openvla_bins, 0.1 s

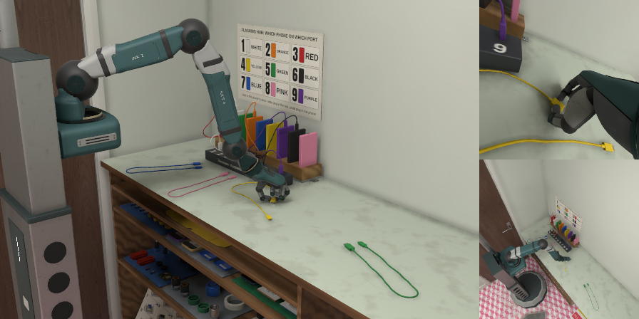R 109 136 1897, 5 88 48, 100 -3 -4, 5, tips 19 32 107, 18 60 107, 6 45 62. Base. Camera 732, -1 -95 -32

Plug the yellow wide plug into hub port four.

128 128 128 128 128 128 34 128 126 128 128 130 128 128 128 130 128 128 128
